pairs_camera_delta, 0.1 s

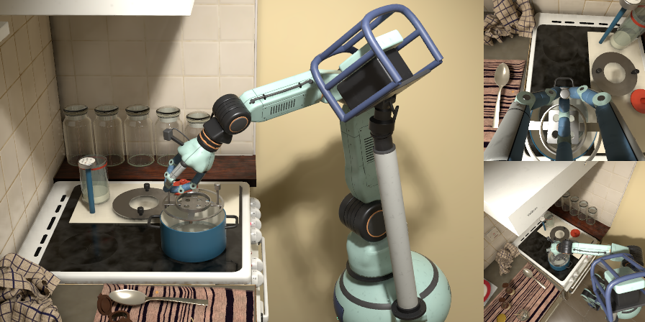R -179 63 1733, -62 70 37, 38 -14 91, 8, tips 0 -13 146, 12 8 146, -8 4 145. Base. Camera 1898, 0 -90 -44

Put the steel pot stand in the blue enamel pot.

position x=+0 y=+2 z=+3 rotation rx=-0.5 ry=+0.1 rz=-0.3 grip=+4 thumb thumb_x=+0 thumb_y=+22 thumb_z=-13 index index_x=-23 index_y=-22 index_z=-20 middle middle_x=+22 middle_y=-11 middle_z=-17 | base forward=+0 left=+0 turn_left=+0.0
